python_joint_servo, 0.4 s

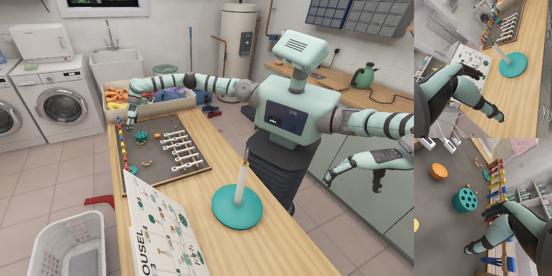R joints 53 88 -46 48 150 -76 -57, 524 -631 60, 13 -16 -98, 77 64 0, 72, tips 13 -3 105, 18 82 106, 3 82 105. L joints -55 134 91 74 164 -97 -9, 503 293 309, 1 1 -100, -47 88 0, 81, tips 13 10 103, 18 -89 104, 3 -90 105. Torso joints 201. Base. Camera 935 231 647, -61 -51 -60, -66 75 2
right.servo_j([0.925, 1.543, -0.808, 0.837, 2.621, -1.330, -1.002])
right.gripper.move(0.072)
right.move_thumb(0.013, -0.003, 0.105)
right.move_index(0.018, 0.082, 0.106)
right.move_middle(0.003, 0.082, 0.105)
left.servo_j([-0.967, 2.332, 1.587, 1.295, 2.863, -1.685, -0.160])
left.gripper.move(0.081)
left.move_thumb(0.013, 0.010, 0.103)
left.move_index(0.018, -0.089, 0.104)
left.move_middle(0.003, -0.090, 0.105)
torso.move(0.201)
base.move(0.000, 0.000, 0.000)

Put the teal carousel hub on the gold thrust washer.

right.servo_j([0.923, 1.586, -0.804, 0.901, 2.619, -1.314, -0.947])
right.gripper.move(0.071)
right.move_middle(0.003, 0.083, 0.106)
left.servo_j([-0.967, 2.330, 1.587, 1.298, 2.863, -1.685, -0.160])
